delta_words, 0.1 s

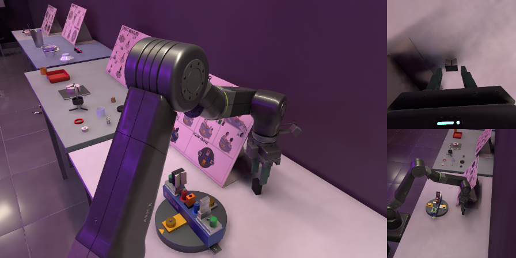R 194 547 653, 0 100 0, 27 0 -96, 44. Base. Camera 613, 0 51 86, 100 0 0

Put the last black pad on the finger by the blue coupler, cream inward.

R down 7 B500500500
